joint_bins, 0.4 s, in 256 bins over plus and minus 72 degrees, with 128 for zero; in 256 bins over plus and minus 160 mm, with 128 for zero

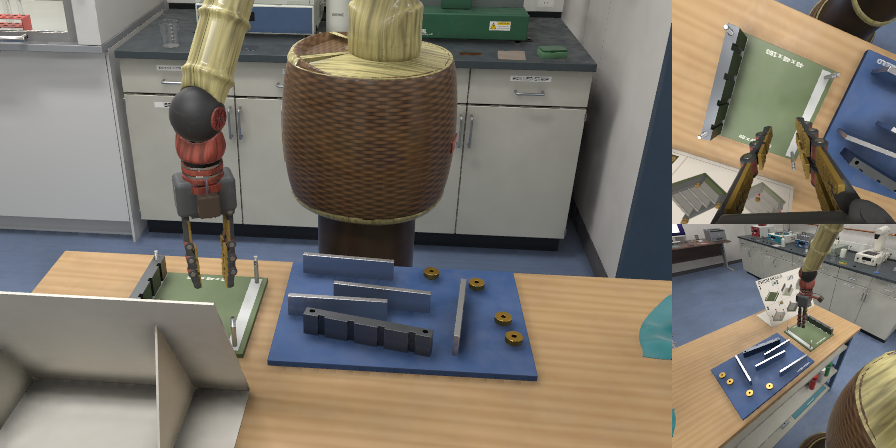R joints 101 43 27 77 -1 33 -47, -97 -628 100, 0 1 -100, 81 58 0, 38. Torso joints 421. Base. Camera 407 -1542 749, -27 84 -48, 95 30 0

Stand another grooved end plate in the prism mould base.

112 124 131 132 127 125 115 73 128 128 128 128
